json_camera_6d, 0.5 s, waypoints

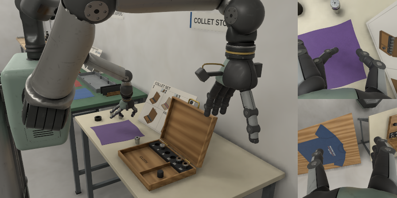R 192 51 627, 0 94 34, -32 -32 89, 126, tips 0 -75 145, 23 74 147, 0 74 147, -23 74 147. L -139 105 1769, -3 70 71, 100 -3 8, 45, tips 0 32 145, 23 -103 129, 0 -31 146, -23 -103 129. Base. Camera 788, -1 -94 -34
{"right": {"position": [0.192, 0.051, 0.627], "rotation": [-0.948, 0.111, -0.297, -0.317, -0.322, 0.892], "gripper": 0.126, "thumb": [0.000, -0.075, 0.145], "index": [0.023, 0.074, 0.147], "middle": [0.000, 0.074, 0.147], "ring": [-0.023, 0.074, 0.147]}, "left": {"position": [-0.139, 0.105, 1.769], "rotation": [-0.081, -0.709, 0.701, 0.996, -0.033, 0.081], "gripper": 0.045, "thumb": [0.000, 0.032, 0.145], "index": [0.023, -0.103, 0.129], "middle": [0.000, -0.031, 0.146], "ring": [-0.023, -0.103, 0.129]}, "base": [0.000, 0.000, 0.000]}

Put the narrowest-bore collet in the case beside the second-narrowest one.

{"right": {"position": [0.192, 0.050, 0.628], "rotation": [-0.948, 0.110, -0.297, -0.317, -0.322, 0.892], "gripper": 0.126, "thumb": [0.000, -0.075, 0.145], "index": [0.023, 0.074, 0.147], "middle": [0.000, 0.074, 0.147], "ring": [-0.023, 0.074, 0.147]}, "left": {"position": [-0.208, 0.054, 1.907], "rotation": [-0.225, -0.702, 0.676, 0.969, -0.087, 0.232], "gripper": 0.046, "thumb": [0.000, 0.032, 0.145], "index": [0.023, -0.102, 0.130], "middle": [0.000, -0.031, 0.146], "ring": [-0.023, -0.102, 0.129]}, "base": [0.000, 0.000, 0.000]}
